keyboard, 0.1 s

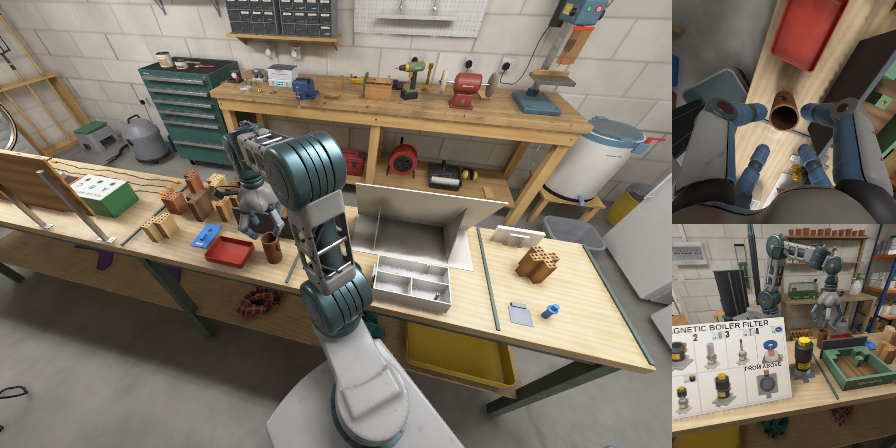R -214 549 541, 0 100 0, 58 0 82, 66, tips 0 -43 157, 42 0 157, 0 42 157, -43 0 157. Base. Camera 712, 0 71 71, 100 0 0

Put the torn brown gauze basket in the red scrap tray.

> f18 thumb 0 -1 0 middle 0 1 0 ring -1 0 0
